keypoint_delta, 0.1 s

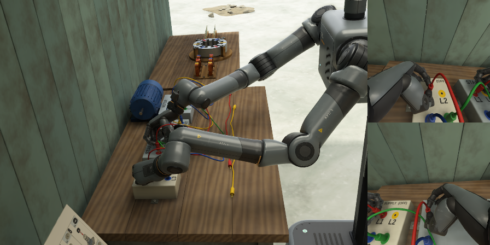R -166 730 1222, -8 75 -66, -93 18 32, 0, tips 15 34 108, 25 57 110, 6 46 62, -14 44 56. L -184 738 1068, 1 71 70, 99 -10 9, 1, tips 17 -33 108, 25 -55 110, 6 -45 63, -14 -43 56. Base. Camera 814, -5 47 88, 100 10 0

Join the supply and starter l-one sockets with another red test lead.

R501505500504499498495501501t504513494i499487492m500500500r500500500 L500504499495500500504499501t504486493i499512492m500500500r500499500 B500500500
